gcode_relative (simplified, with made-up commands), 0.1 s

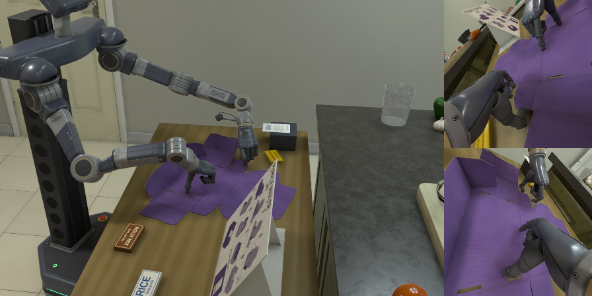R 589 -50 14, -6 5 -100, 51 86 1, 69, tips 16 -12 122, 15 101 125, 6 43 75, -10 40 66, -22 38 60. L 679 154 12, 8 -15 -99, -45 88 -17, 33, tips 14 -13 109, 16 -79 109, 6 -43 74, -10 -40 66, -21 -39 60. Base. Camera 1213 -1364 1008, -33 80 -50, 92 38 0

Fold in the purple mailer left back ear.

T1 G91 G1 X0.0 Y0.0 Z0.0 A0.0 B0.0 C0.0 S54.3
T2 G91 G1 X-0.1 Y-2.9 Z6.6 A0.0 B0.0 C0.0 S31.8
